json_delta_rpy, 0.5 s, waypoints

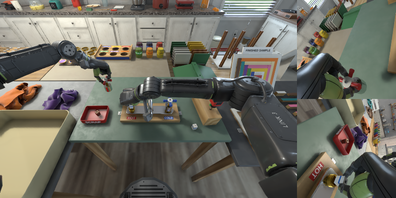R 481 92 926, 45 0 -89, -2 100 -1, 5, tips 16 33 124, 16 60 125, 7 45 63, -10 43 56, -22 42 51. L 596 233 994, 1 0 -100, -71 70 -1, 11, tips 15 -28 124, 15 -63 125, 7 -45 63, -10 -43 56, -22 -41 51. Base. Head 0 48. Camera 103 1 1391, 67 0 -75, 0 -100 0

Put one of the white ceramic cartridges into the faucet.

{"right": {"position": {"x": 1.0, "y": 0.3, "z": -6.7}, "rotation": {"roll": -0.2, "pitch": 0.1, "yaw": -1.0}, "grip": 0.00, "thumb": {"thumb_x": 3.8, "thumb_y": 27.2, "thumb_z": -11.1}, "index": {"index_x": 4.3, "index_y": -26.7, "index_z": -12.6}, "middle": {"middle_x": 0.0, "middle_y": 0.0, "middle_z": -0.1}, "ring": {"ring_x": -0.1, "ring_y": 0.3, "ring_z": -0.1}, "little": {"little_x": 0.4, "little_y": 0.0, "little_z": -0.1}}, "left": {"position": {"x": -0.1, "y": 0.4, "z": 0.5}, "grip": 0.00, "thumb": {"thumb_x": 1.1, "thumb_y": -17.8, "thumb_z": -5.1}, "index": {"index_x": 2.9, "index_y": 17.7, "index_z": -5.9}, "middle": {"middle_x": 0.0, "middle_y": -0.1, "middle_z": 0.0}, "ring": {"ring_x": -0.3, "ring_y": 0.5, "ring_z": 0.4}, "little": {"little_x": 0.4, "little_y": 0.0, "little_z": -0.1}}}
